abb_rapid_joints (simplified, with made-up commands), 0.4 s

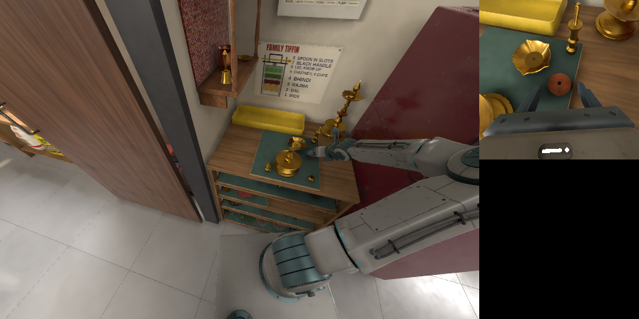R joints 82 49 56 116 -88 10 -145, 553 -278 57, 64 2 -77, 3 -100 0, 73. Torso joints 524. Base. Camera 1 147 672, 65 -2 -76, -4 -100 0
MoveAbsJ [81.8,49.1,56.2,116.5,-87.7,9.6,-144.7], v10, fine, tool0;
g_MoveTo 72.8;
Set_torso [524.3];
Set_base [0.0,0.0,0.0];

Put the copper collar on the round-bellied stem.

MoveAbsJ [78.9,54.8,56.0,113.1,-98.4,12.6,-136.4], v100, fine, tool0;
